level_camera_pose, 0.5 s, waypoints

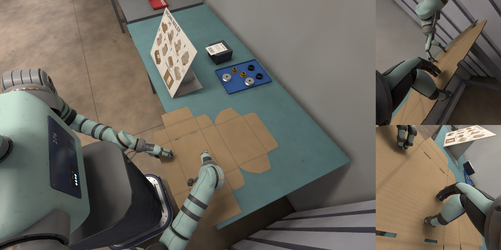R 59 789 248, 10 99 2, -7 -1 100, 56, tips 13 5 104, 18 74 105, 3 74 105. L -129 803 291, 47 88 -6, -88 47 10, 51, tips 13 -8 104, 18 -71 105, 3 -71 106. Base. Camera 1589, -2 87 50, 100 3 0
R515697312510599502493499600056t500500500i500500500m500500500 L468701323547588494412547510051t500500500i500500500m500500500 B500500500

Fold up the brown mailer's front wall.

R514701312510599502491499600056 L467701323547588494412547510051
